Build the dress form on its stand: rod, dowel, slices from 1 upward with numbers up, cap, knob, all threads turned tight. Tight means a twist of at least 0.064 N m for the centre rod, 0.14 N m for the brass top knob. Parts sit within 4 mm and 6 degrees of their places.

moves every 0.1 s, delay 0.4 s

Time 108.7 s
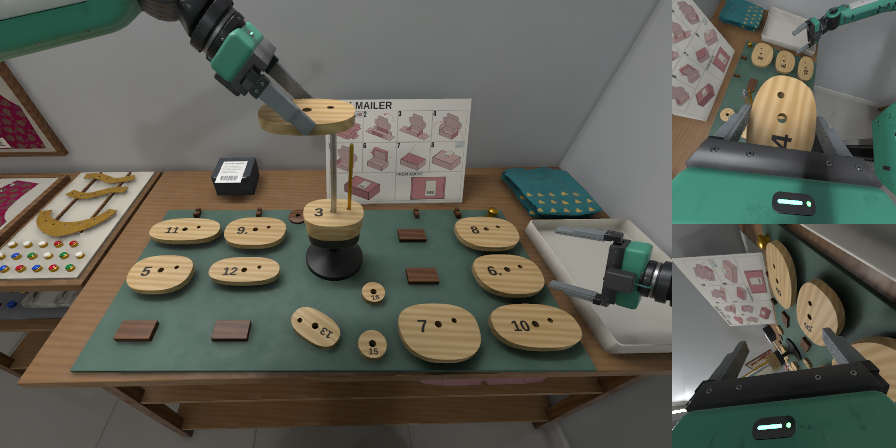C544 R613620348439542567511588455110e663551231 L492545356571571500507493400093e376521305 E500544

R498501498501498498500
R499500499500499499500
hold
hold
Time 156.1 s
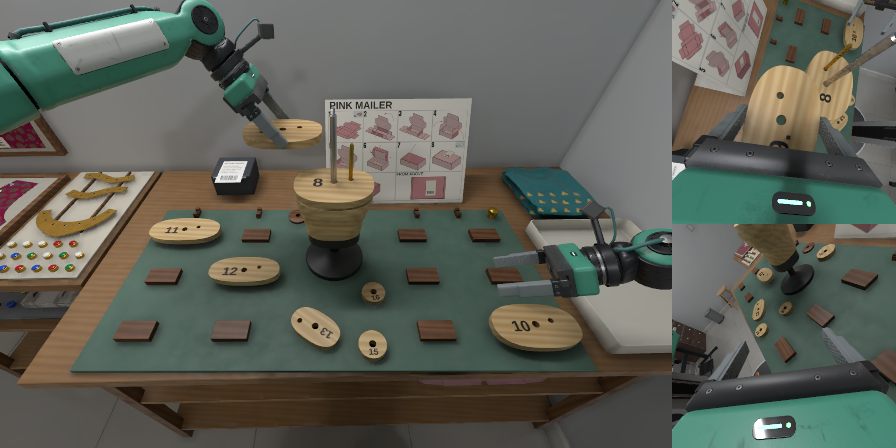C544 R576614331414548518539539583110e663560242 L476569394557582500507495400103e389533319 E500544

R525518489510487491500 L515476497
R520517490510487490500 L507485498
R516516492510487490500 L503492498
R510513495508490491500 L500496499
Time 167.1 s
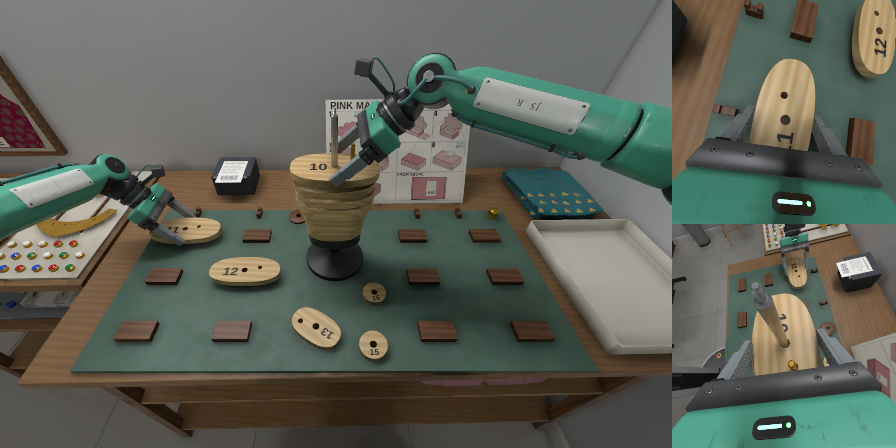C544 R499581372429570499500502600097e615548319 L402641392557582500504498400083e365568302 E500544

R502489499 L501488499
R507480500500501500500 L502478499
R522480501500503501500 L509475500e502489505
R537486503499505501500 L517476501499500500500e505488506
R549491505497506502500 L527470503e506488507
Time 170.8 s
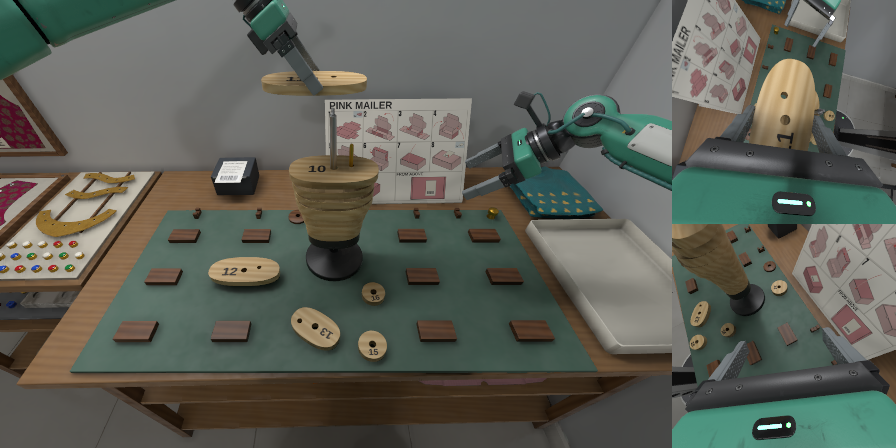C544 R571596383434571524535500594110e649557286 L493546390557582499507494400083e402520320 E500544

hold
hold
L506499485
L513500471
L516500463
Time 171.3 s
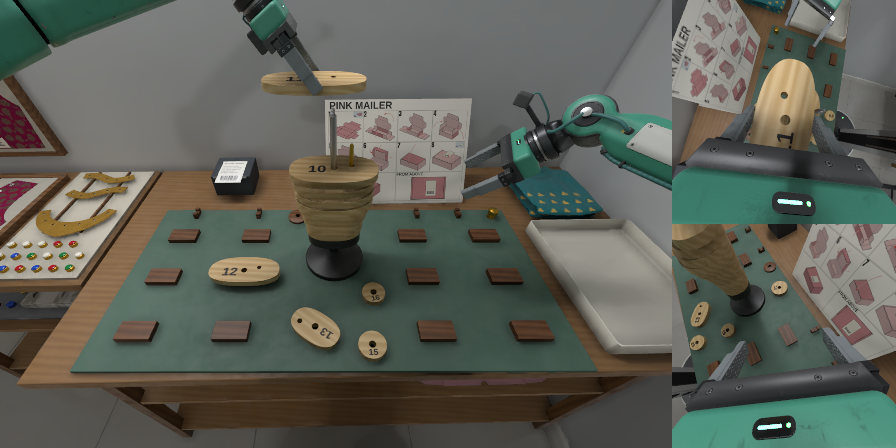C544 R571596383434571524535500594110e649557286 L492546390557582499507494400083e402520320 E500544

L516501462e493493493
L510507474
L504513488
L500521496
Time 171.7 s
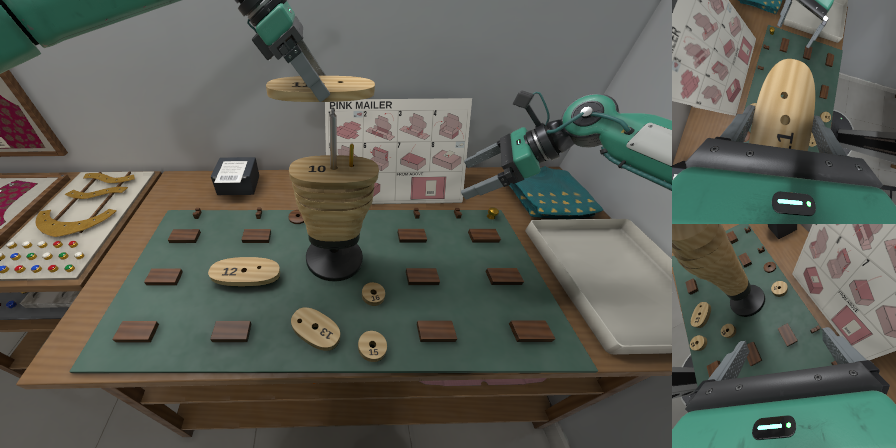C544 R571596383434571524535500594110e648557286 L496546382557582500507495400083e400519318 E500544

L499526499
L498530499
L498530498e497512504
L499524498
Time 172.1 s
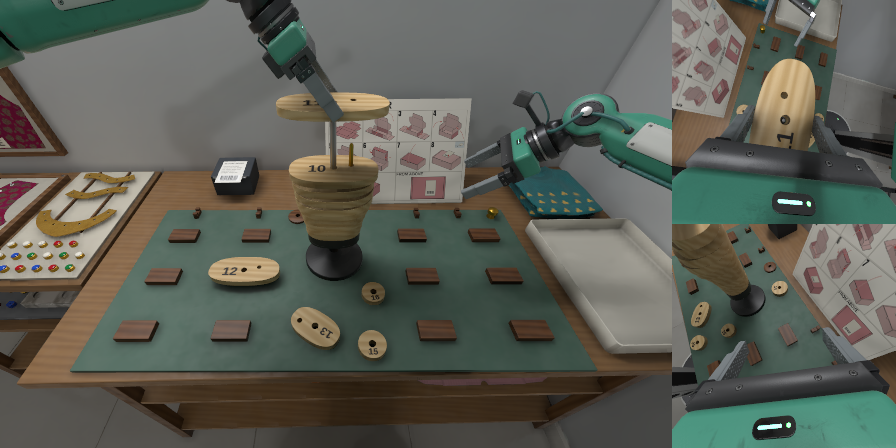C544 R571595384434571524535500594110e648557286 L501550373557582500507495400083e396517316 E500544

L499519498
L499522498
L499526498
L499522498
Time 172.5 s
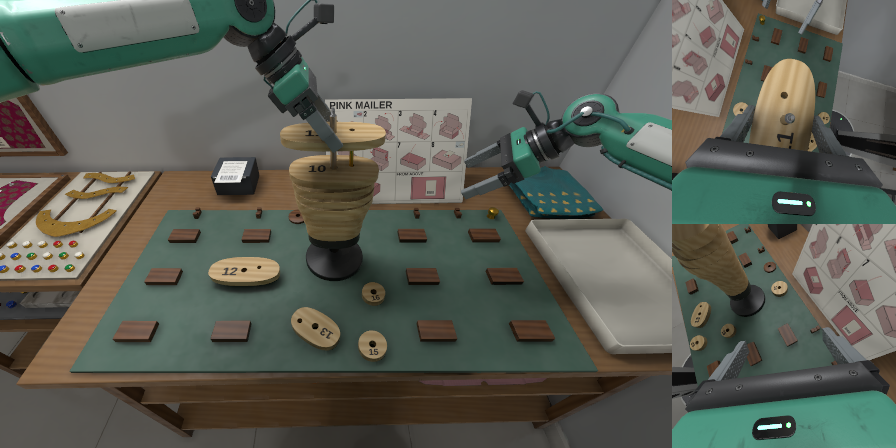C544 R571595383434571524535500594110e649557286 L501564373557582499507494400083e394523318 E500544

L499515498500500500517
L499507498
hold
hold
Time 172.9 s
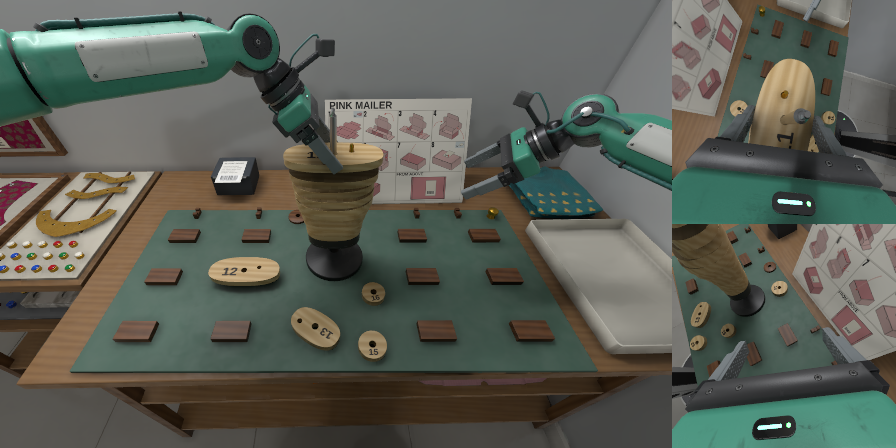C544 R571596383434571524535500594110e649557286 L501574373557582500507495400083e393527319 E500544

hold
hold
hold
hold
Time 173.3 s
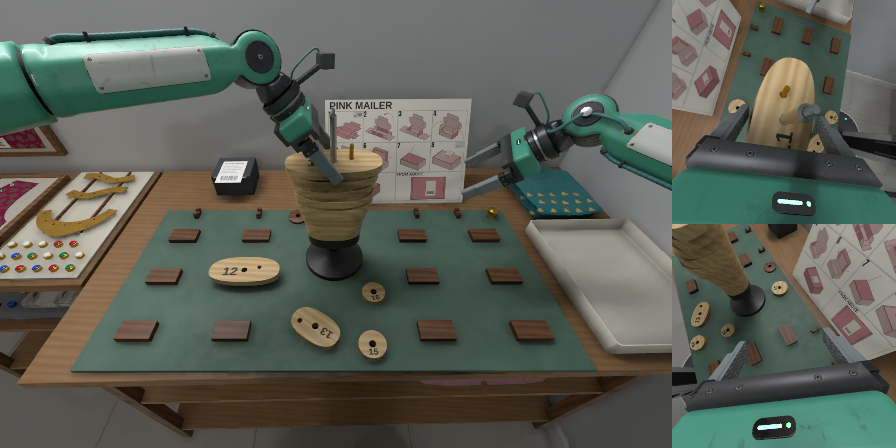C544 R571596384434571524535500594110e649557286 L501577373557582500507495400100e393529320 E500544

L498499499
L497499499
L497499499
hold
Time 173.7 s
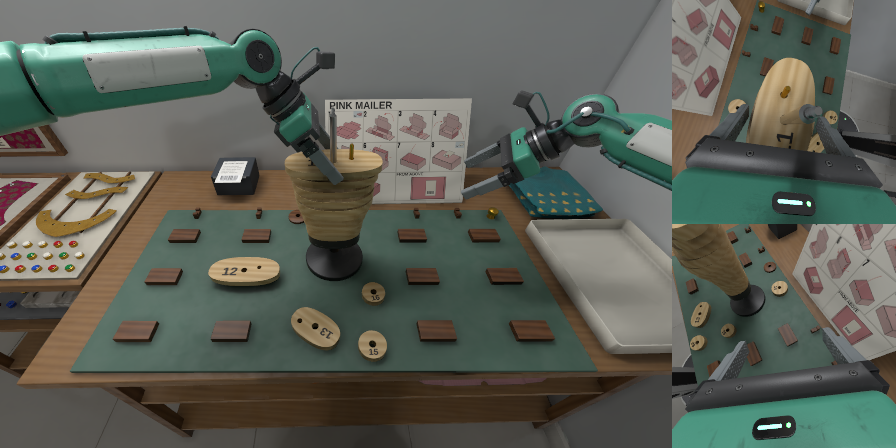C544 R571596383434571524535500594110e649557286 L501577373557582500507495400100e393529320 E500544

hold
L497490499e502495499
L493481499e499491496
L480481498
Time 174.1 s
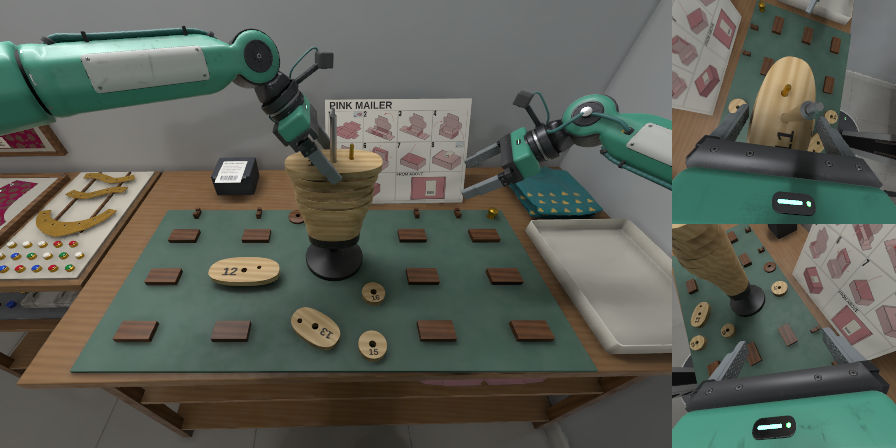C544 R571596383434571524535500594110e649557286 L500577373557582500507495400100e393529319 E500544

L466486497
L455491495501501500500
L451497494502502500500e469506481
L452507493502502501500e470508480
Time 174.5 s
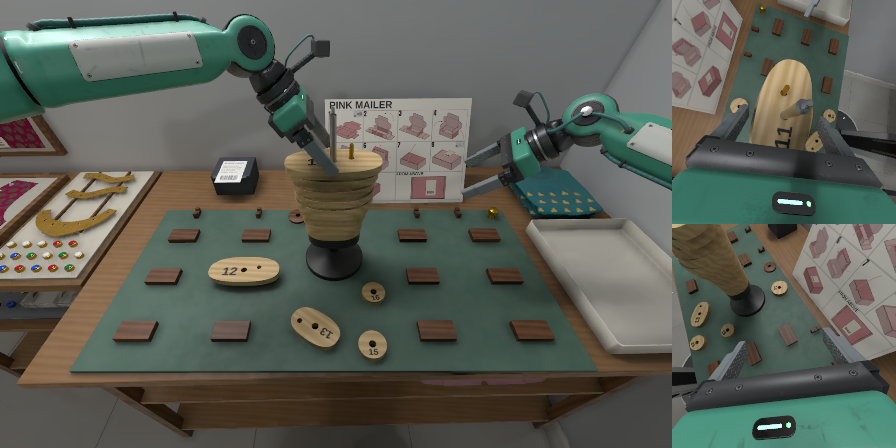C544 R571595383434571524535500594110e648557286 L498572373557582500507495400100e392527318 E500544

L456518491502502501500e472513481
L462529490
L467535489501501500490
L471541489
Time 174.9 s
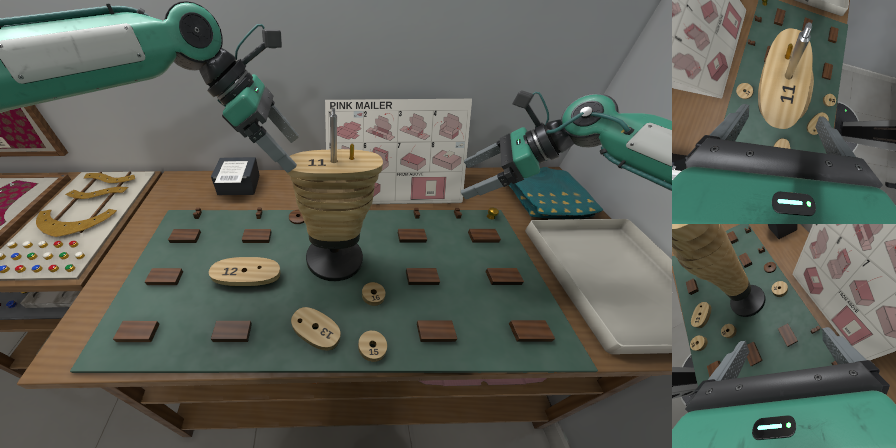C544 R571596383434571524535500594110e649557286 L479570371557582501506497400100e379528310 E500544

L476542489
L480545488e487519490
L482546488e489518491
L485545489e492520494
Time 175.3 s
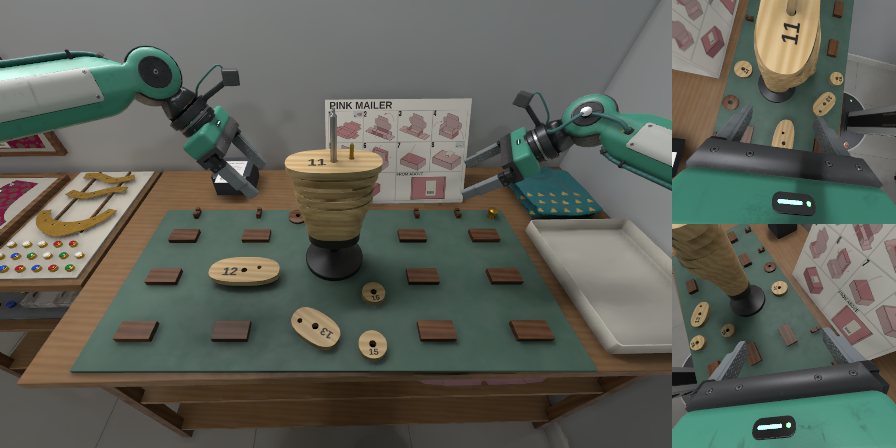C544 R571595384434571524535500594110e649557286 L463584367557582501504499400090e367536301 E500544

L487546489499500500500e494518495
L488547489
L490543490
L493533492500500499500
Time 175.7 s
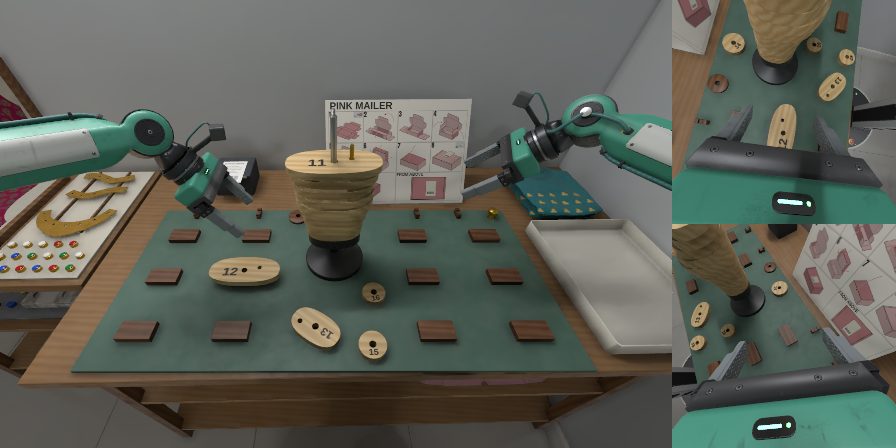C544 R571596384434571524535500594110e649557286 L454604363557582501504499400090e360545296 E500544

L496523495
L498513497
L500506498
hold
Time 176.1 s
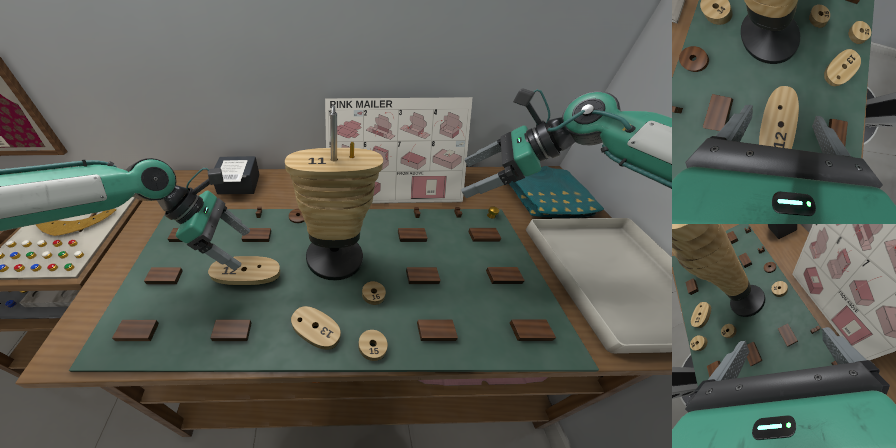C544 R571595384434571524535500594110e649557286 L449623359557582500504498400090e357552293 E500544

hold
hold
hold
hold
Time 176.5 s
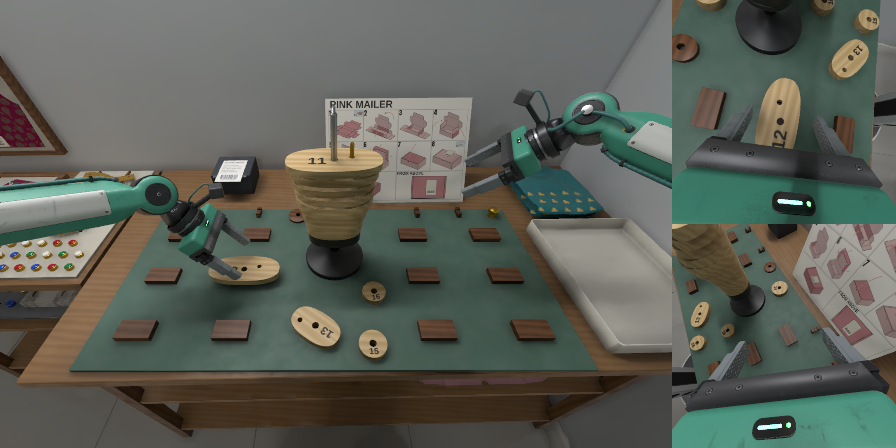C544 R571595384434571524535500594110e649557286 L449629358557582500504498400090e356555293 E500544

hold
L501499500
hold
L500499499
hold
L499501499
L499507500
L499514501
L499517501e505505507
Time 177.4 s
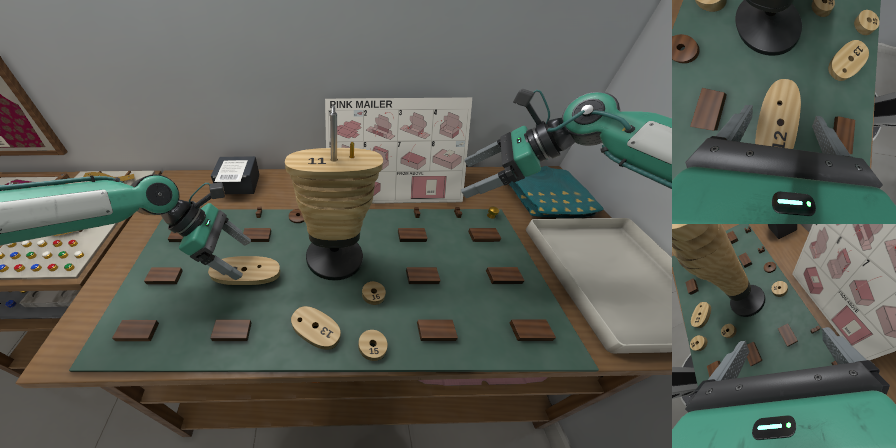C544 R571595384434571524535500594110e649557286 L449629358557582500504498400090e357555293 E500544

L499516501500499500500
L499515500
L500514499500500500500
L500507499
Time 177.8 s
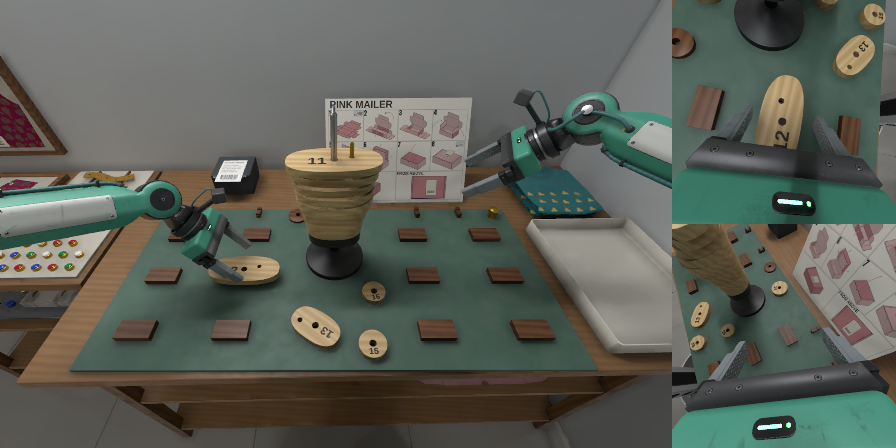C544 R571595384434571524535500594110e649557286 L449633359557582500503498400090e357557294 E500544

hold
hold
L500499499500500500460
L500499499500500500460
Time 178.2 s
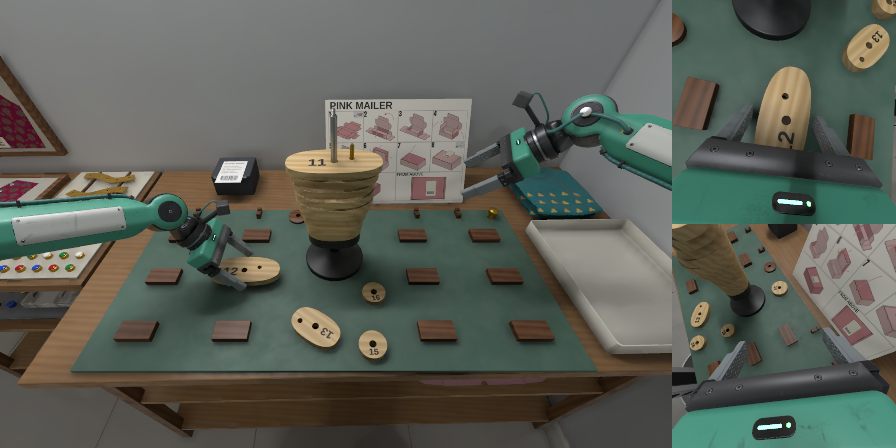C544 R571596384434571524535500594110e649557286 L448641359557582500504497400090e358560295 E500544

L500499499500500500460
L500499499500500500460
L500499499500500500490
L500499499500500500490
L500499499500500500490
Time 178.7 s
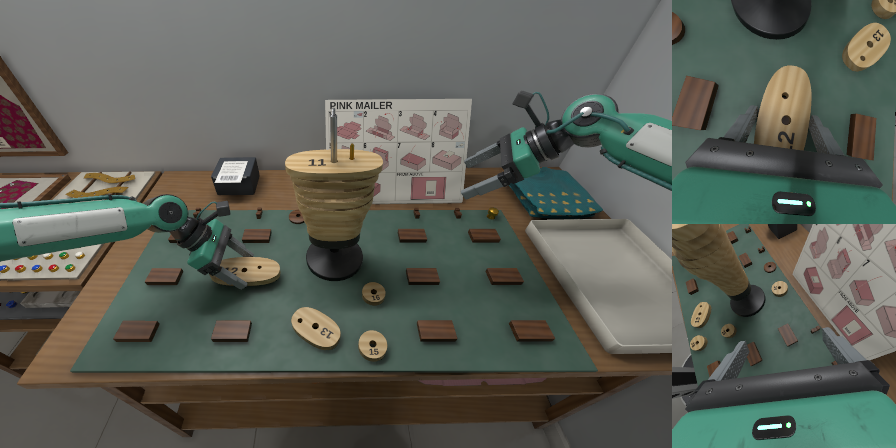C544 R571596384434571524535500594110e649557286 L448641359557582500504497400072e358560295 E500544

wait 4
L500486499
L501471499
L503458497
L506450494e498479496
L508447491e498476495
L511446489
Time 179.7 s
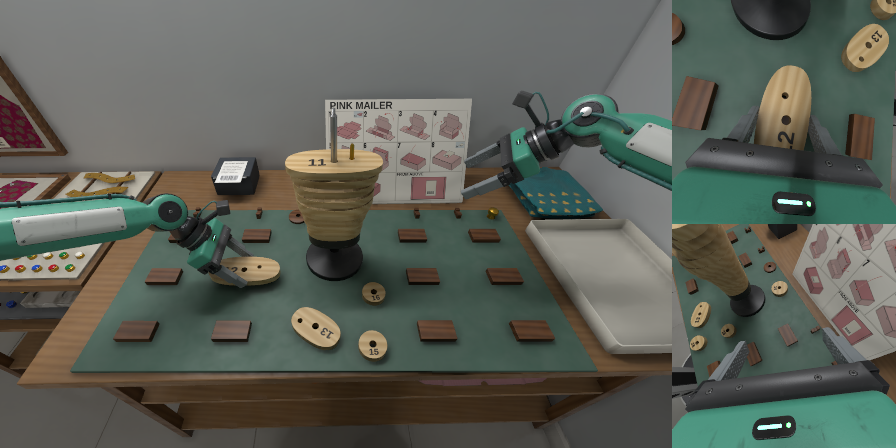C544 R571596384434571524535500594110e649557286 L448639359557582500504497400071e358560295 E500544

L512447489
L513447490499500500500
L514448490e504480501
L515448489e506477502
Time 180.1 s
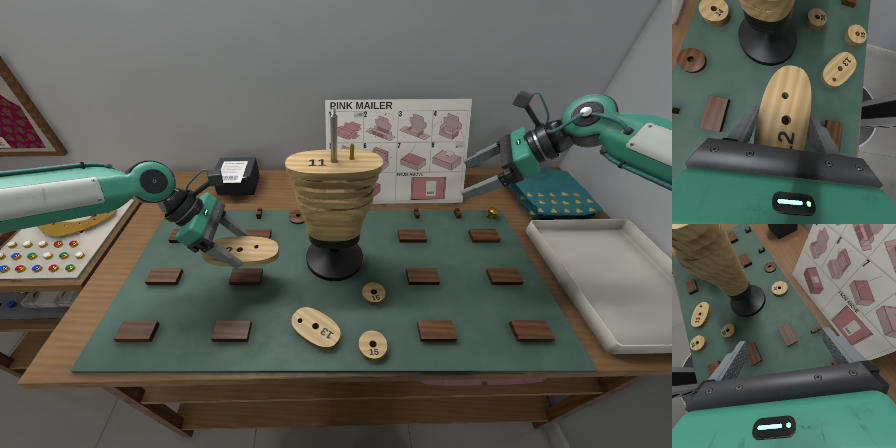C544 R571596384434571524535500594110e649557286 L451618357557582500504497400071e356551292 E500544

L517448491e509478505
L521448493499500500500e512479509
L525451496499499500500e516477512
L529454499e520475515
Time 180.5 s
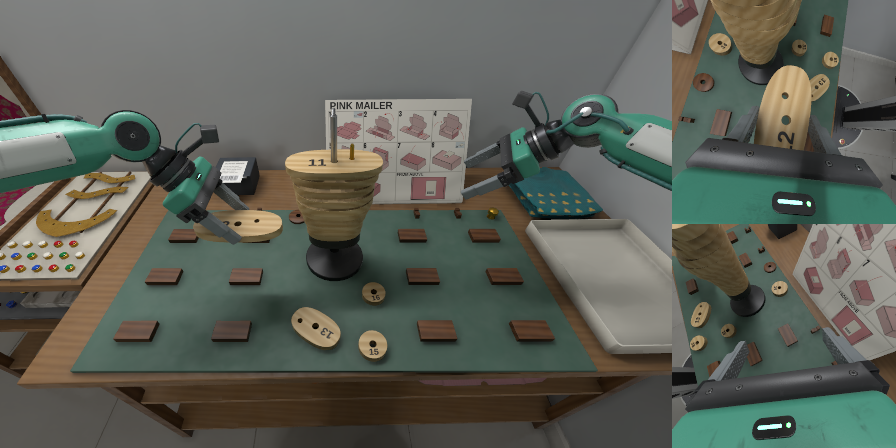C544 R571596384434571524535500594110e649557286 L457595352557582500504496400071e356542290 E500544

L532456503500499499500e525476519
L535459507e529476521
L538462512500499500500
L537467515
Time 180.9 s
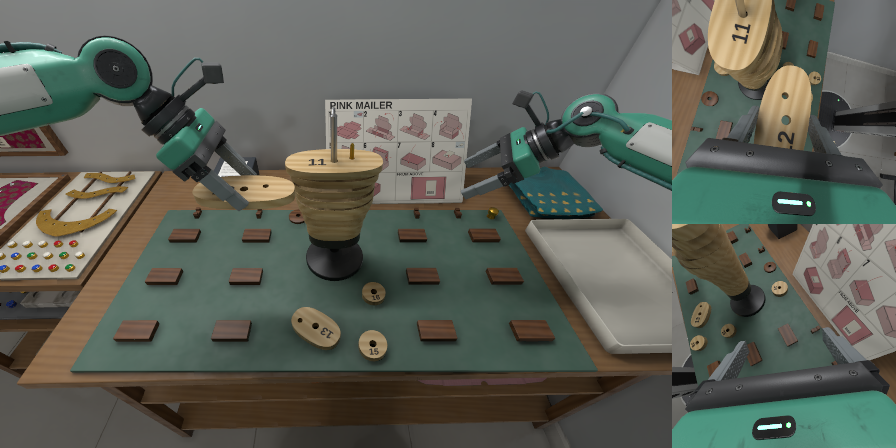C544 R571595384434571524535500594110e649557286 L466572350557582499505495400071e361532293 E500544

L531474515500499499500
L522482512500499499500
L512489507
L505494503
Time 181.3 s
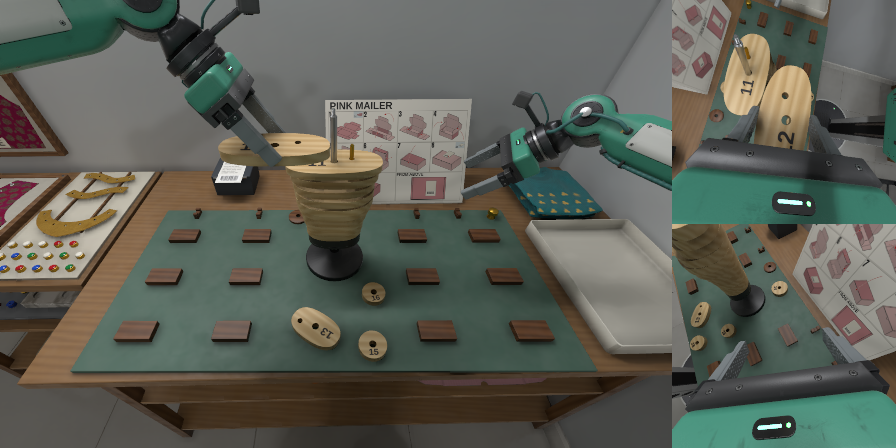C544 R571596384434571524535500594110e649557286 L481555353557582499506495400071e373521302 E500544

hold
L499499500
hold
L499499499
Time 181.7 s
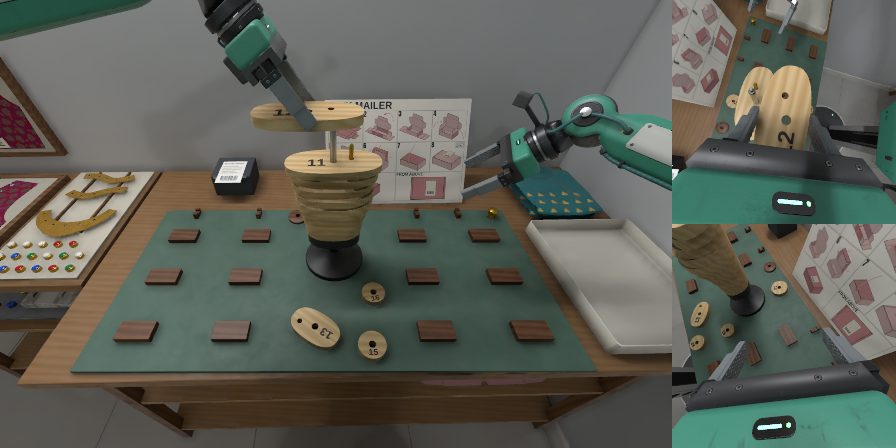C544 R571596383434571524535500594110e648557286 L492546358557582499507494400071e384516308 E500544

hold
hold
L498499498
hold
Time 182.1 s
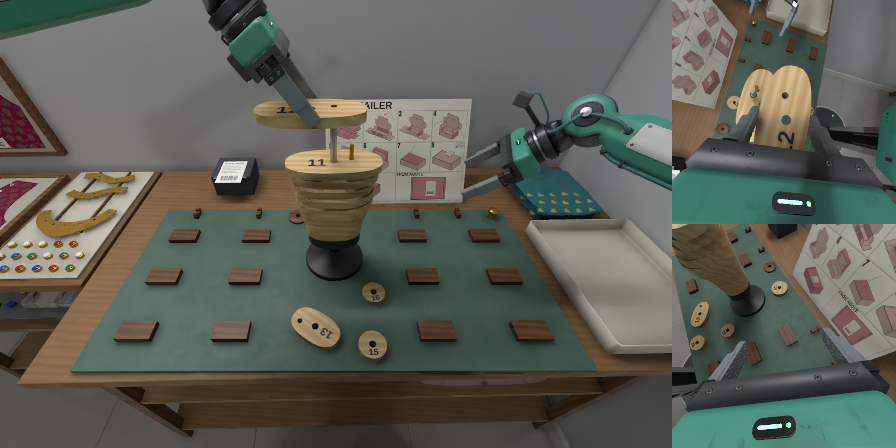C544 R571596383434571524535500594110e649557286 L493546359557582500507494400071e385516308 E500544

L498499498
hold
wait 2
L506499511
L513500523e523499515
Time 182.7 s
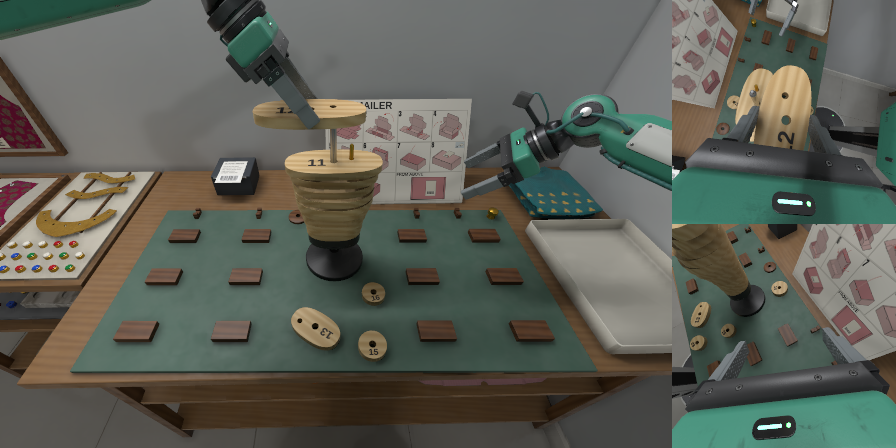C544 R571596383434571524535500594110e649557286 L492546359557582500507495400071e384516308 E500544

L517501529
L517501529
L512506520
L505511509
L499516502
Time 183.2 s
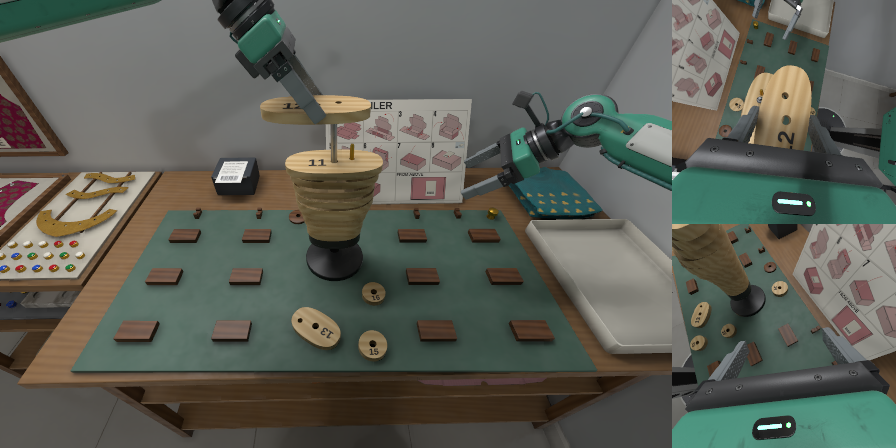C544 R571596384434571524535500594110e649557286 L496546364557582499507494400071e389516311 E500544

L498521499
L499527498e498511504
L499531498e498512504
L499526498e498511504
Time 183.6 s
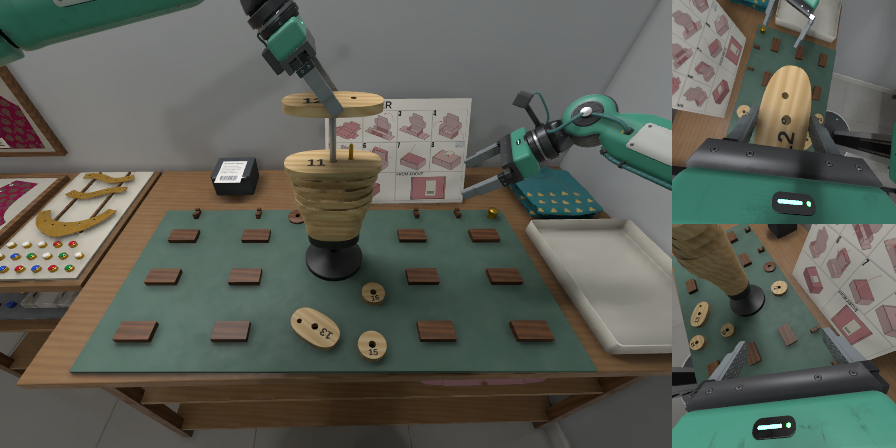C544 R571596383434571524535500594110e648557286 L501549373557582500507494400071e396517316 E500544

L498518499
L499517498
L499518498
L499515499
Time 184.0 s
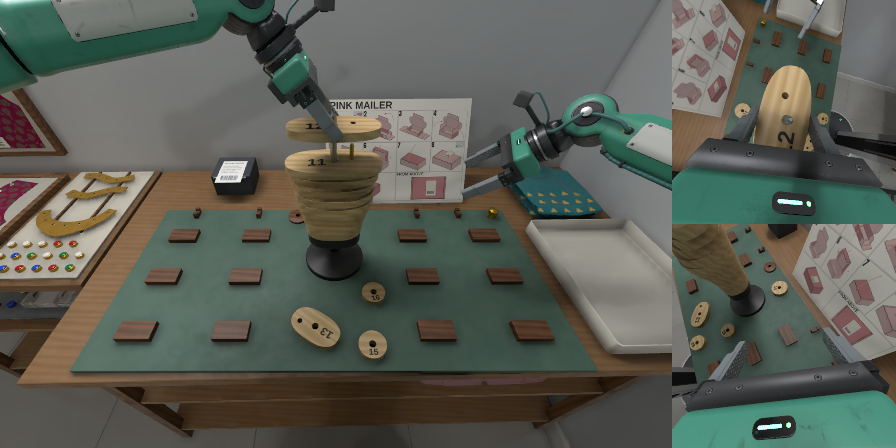C544 R571595383434571524535500594110e648557286 L501561374557582500507495400071e395522318 E500544

L499511499500500500517
L499506498
hold
hold
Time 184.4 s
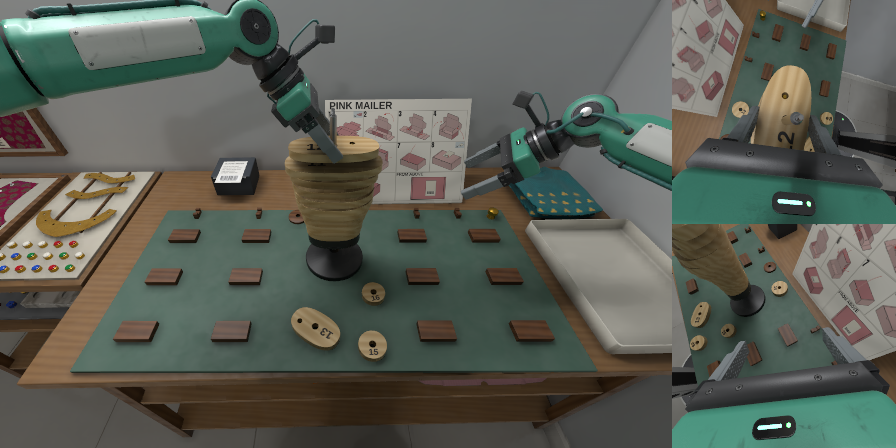C544 R571596383434571524535500594110e649557286 L501570374557582500507495400071e394526319 E500544

hold
hold
hold
R495501492501495500472 L497489499
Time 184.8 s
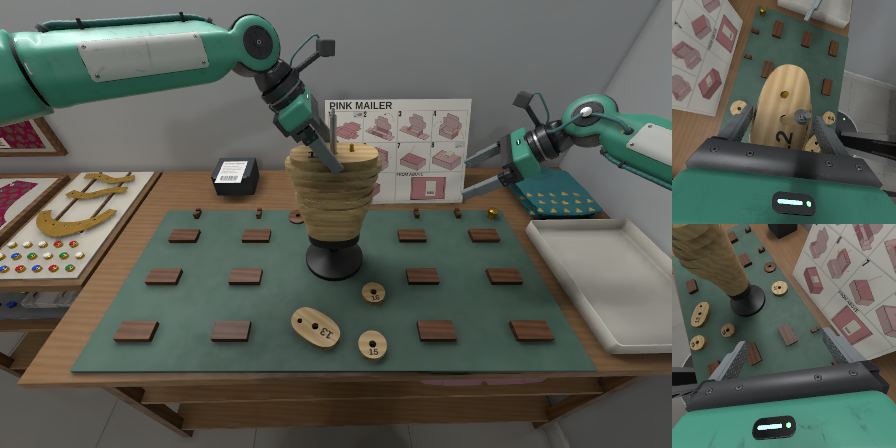C544 R571596383434571524535500594110e649557286 L501573373557582500507495400088e393527319 E500544

R491504485501489500500 L493481499500499499500
R488505479501485499500 L481481500500498498500
R486505475501482499500 L468486501499497497500e479501488
R484505473501481499500 L457490503498496496500e472505484
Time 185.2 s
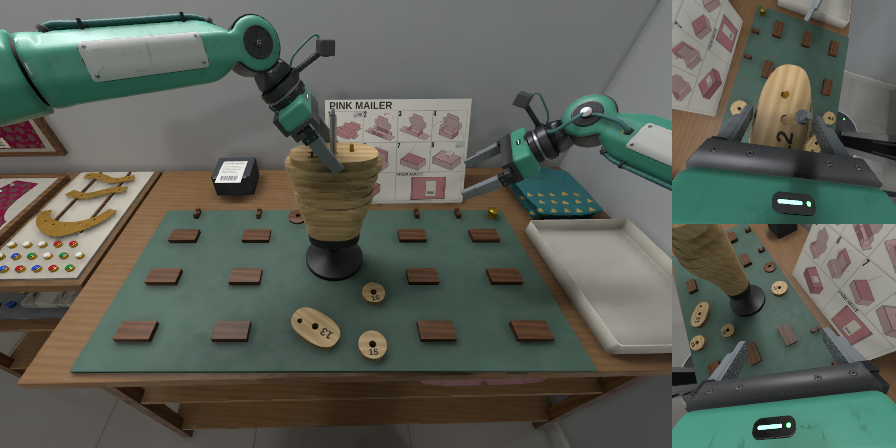C544 R571596383433571524534500594110e648557286 L501573373557582500507494400088e394527319 E500544

R485503473502481499500 L452494504498496495500e469511483
R486501474502481499500 L451500506498496495500e470515483
R485500474502481499500 L452506507498496495500
R485499474503481498500 L453514508498496496500
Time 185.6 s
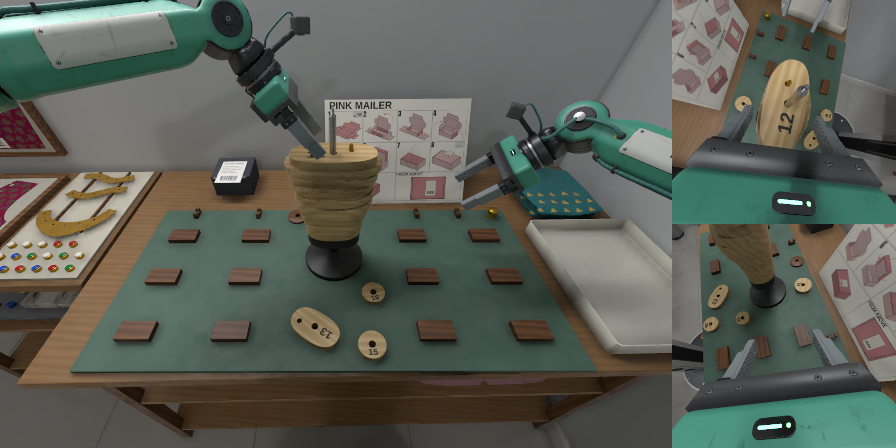C544 R565598374430571508510499599082e648559287 L491565374560580501511493401088e387526315 E500544

R486498474503481498500 L455519508499496497500
R485497473503481497500 L457523507501495498500
R485497473503482497500e493495510 L459526507502494499500e481516484
R484496474503482497500 L461529506503493500500e483513484
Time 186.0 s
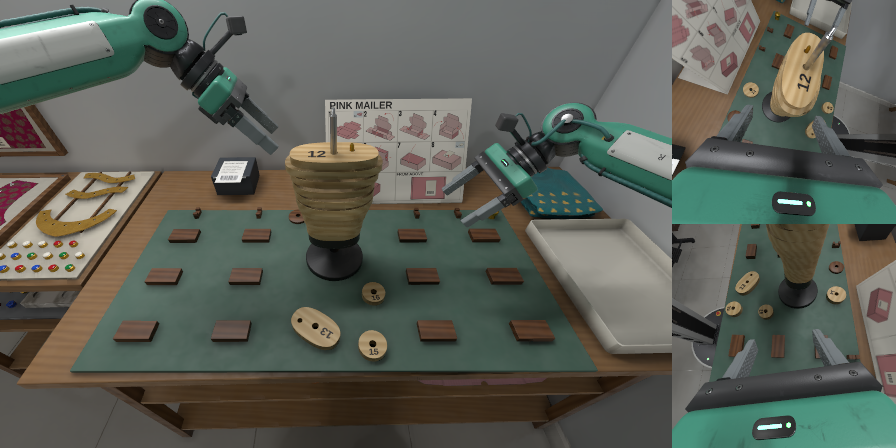C544 R559599363431572490481495598082e647560288 L470567378566575503516489402088e374532307 E500544

R484496473503481497500 L462531505504493500500e483515483
R484496473503481497500 L462531504505493500500e484516483
R484496473503482497500 L464530503504493499500e484516481
R483497473503482496500 L472524502503494499500
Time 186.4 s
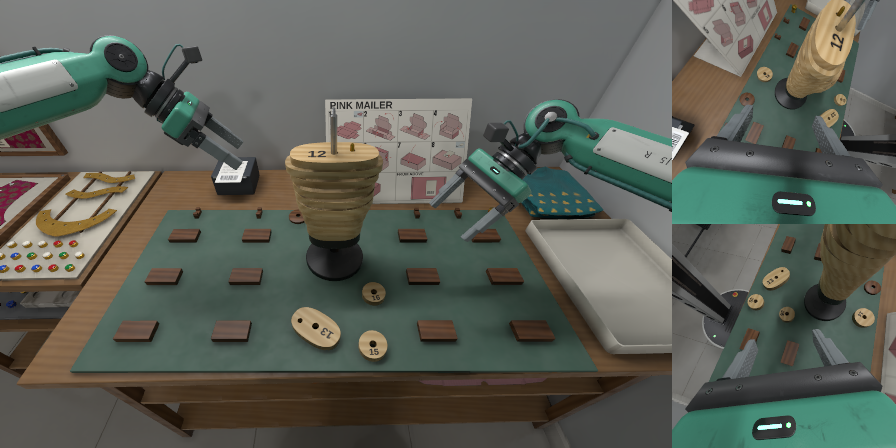C544 R553598351439575475454492588082e645559291 L451578381567573509524490403088e364540299 E500544

R482497474503482496500 L481517501502496499500
R482498474503481496500 L490509500
R482499474503481496500 L495504499
R482501475502482496500 L499500499
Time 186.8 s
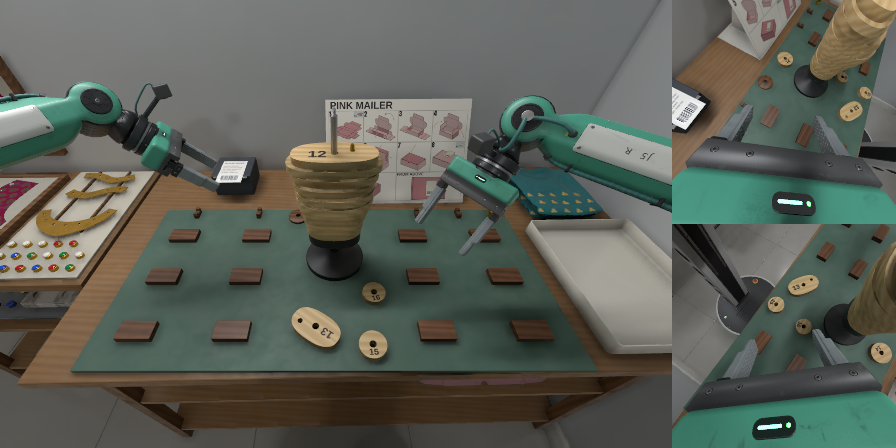C544 R546597340452580463431491571082e642557296 L435592384567572521534495406088e356547290 E500544

R482502475501482495500
R481502476501482495500
R480503477501482496500e471494523
R480505478500482495500
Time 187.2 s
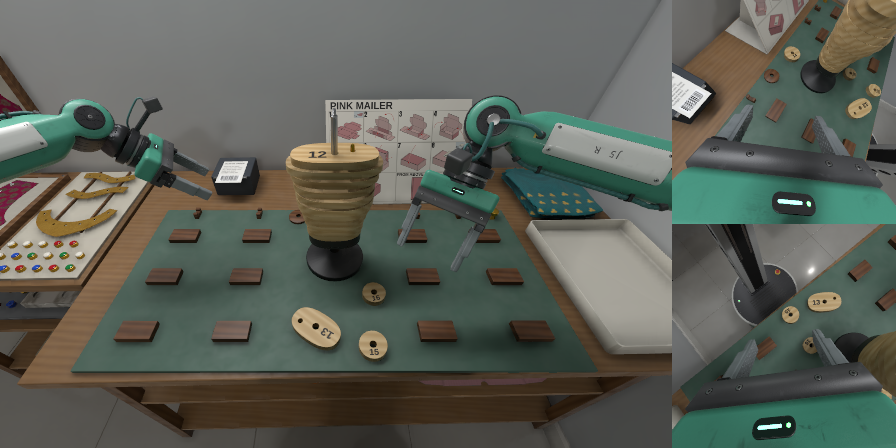C544 R538596329469584456413493548082e635556304 L431596384567571523536496407088e353550287 E500544

R480506480500482495500
R480508481500482496500
R479510482499482496500
R480511485498482495500
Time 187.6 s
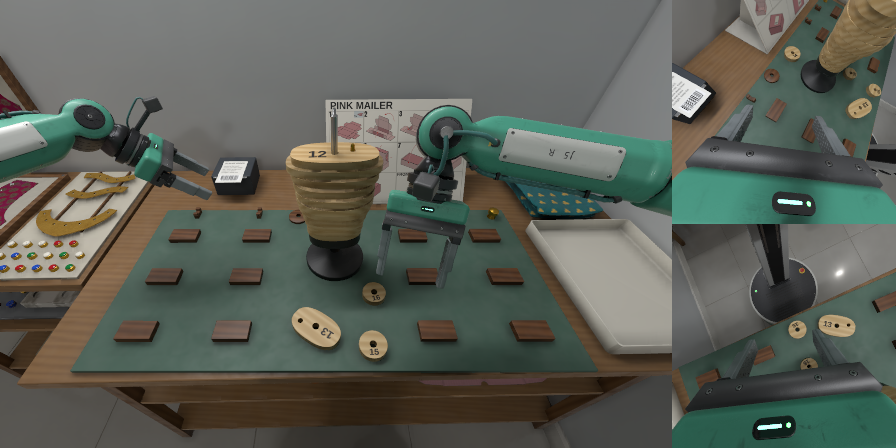C544 R529598319488586451402499521082e625553313 L431596384567571523537496407088e353550287 E500544

R480512488498482496500 L501499499
R479515490497481496500e456505517
R480516491497482496500e455496514
R480517495497482497500e456492511
